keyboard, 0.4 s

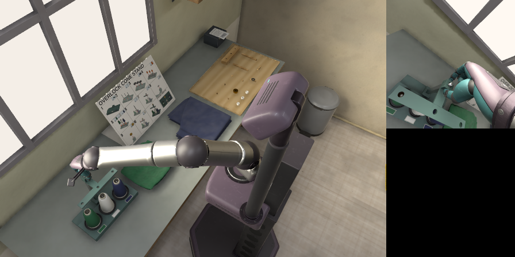R -424 1122 617, 3 100 -1, -85 3 53, 10, tips 17 29 124, 16 65 125, 7 45 63, -10 43 56, -22 42 50. Base. Camera 1363, 1 79 61, 100 -1 0

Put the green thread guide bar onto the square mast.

> r2 thumb 0 -20 6 index -2 19 5
